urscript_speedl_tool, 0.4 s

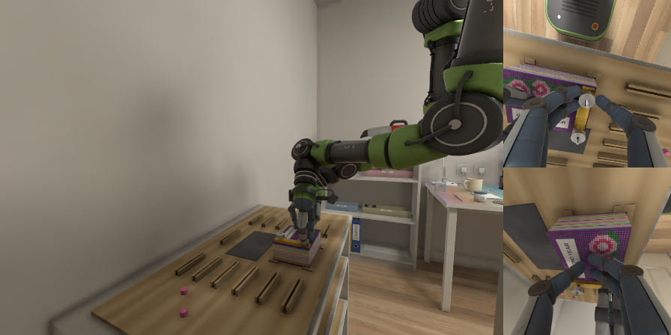R 146 270 702, -35 90 -25, 84 19 -50, 4, tips 0 -11 145, 12 10 147, -12 10 146. L 138 269 607, 0 100 0, -36 0 -93, 21, tips 0 21 145, 12 -17 146, -12 -18 146. Base. Camera 357, 0 11 99, 100 3 0

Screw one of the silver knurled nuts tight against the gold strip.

speedl(in_tool([0.000, 0.000, 0.000, 0.00, 0.00, 0.00]), a=5) # right
rq_move(230) # right
set_thumb([0.000, 0.000, 0.000]) # right
set_index([0.000, -0.003, -0.001]) # right
set_middle([0.000, 0.000, 0.000]) # right
speedl(in_tool([0.001, 0.001, 0.000, 0.00, -0.01, 0.25]), a=5) # left
rq_move(237) # left
set_thumb([0.000, -0.015, -0.003]) # left
set_index([0.000, 0.011, -0.004]) # left
set_middle([0.000, 0.008, -0.002]) # left
set_base([0.000, 0.000, 0.000])
